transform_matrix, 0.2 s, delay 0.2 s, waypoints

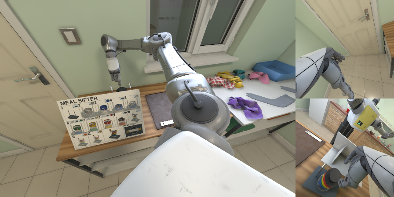R 598 -375 238, 0 0 -100, -79 61 0, 35, tips 13 15 134, 16 87 135, 7 47 80, -11 44 71. L 490 449 372, 0 0 -100, -100 0 0, 104, tips 9 10 133, 25 -112 135, 6 -113 135, -11 -113 131. Base. Head -51 45. Camera 105 -63 626, 44 -55 -71, -78 -62 0
right matrix: -0.608 -0.794 -0.003 0.598 -0.794 0.608 0.003 -0.375 -0.001 0.005 -1.000 0.238; gripper: 0.035; thumb: 0.013 0.015 0.134; index: 0.016 0.087 0.135; middle: 0.007 0.047 0.080; ring: -0.011 0.044 0.071
left matrix: 0.000 -1.000 -0.002 0.490 -1.000 0.000 -0.001 0.449 0.001 0.002 -1.000 0.372; gripper: 0.104; thumb: 0.009 0.010 0.133; index: 0.025 -0.112 0.135; middle: 0.006 -0.113 0.135; ring: -0.011 -0.113 0.131
base: 0.000 0.000 0.000
head: -0.898 0.787

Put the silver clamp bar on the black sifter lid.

right matrix: -0.608 -0.794 -0.006 0.597 -0.794 0.608 0.003 -0.376 0.002 0.006 -1.000 0.241; thumb: 0.012 0.015 0.134; index: 0.016 0.086 0.135; middle: 0.007 0.047 0.079
left matrix: 0.000 -1.000 -0.001 0.490 -1.000 0.000 -0.001 0.449 0.001 0.001 -1.000 0.371
head: -0.895 0.786
